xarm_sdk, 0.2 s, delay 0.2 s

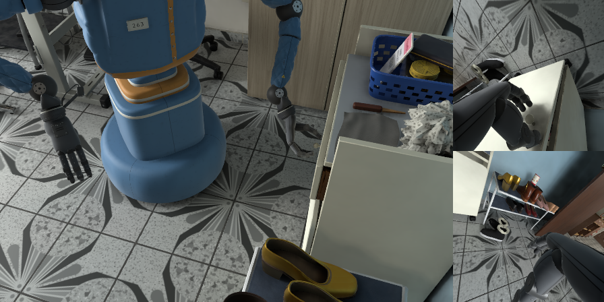R 445 -351 610, 0 0 -100, 100 0 0, 96, tips 17 -13 122, 29 106 123, 6 107 125, -18 107 121. L 560 401 411, 71 65 -28, -30 63 72, 49, tips 16 -14 123, 26 -79 125, 6 -80 124, -16 -79 121. Camera 1333 -307 1477, -61 29 -73, 45 89 -3
right.set_servo_cartesian([445.4, -351.4, 610.3, -179.9, 0.0, 90.0])
right.set_gripper_position(850)
right.move_thumb(16.9, -12.7, 121.9)
right.move_index(29.1, 106.0, 123.5)
right.move_middle(5.6, 107.0, 124.6)
right.move_ring(-18.0, 106.8, 121.1)
left.set_servo_cartesian([559.6, 400.8, 410.6, 111.1, 39.6, 146.3])
left.set_gripper_position(433)
left.move_thumb(16.5, -14.1, 123.1)
left.move_index(26.5, -79.3, 124.7)
left.move_middle(5.6, -79.7, 124.2)
left.move_ring(-15.5, -79.5, 120.8)

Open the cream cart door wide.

right.set_servo_cartesian([445.4, -351.6, 610.1, -179.9, 0.0, 90.0])
left.set_servo_cartesian([575.8, 420.3, 410.5, 111.1, 39.5, 142.6])
left.set_gripper_position(435)
left.move_thumb(16.4, -14.1, 123.1)
left.move_index(26.1, -79.0, 124.7)
left.move_ring(-15.6, -79.3, 120.7)
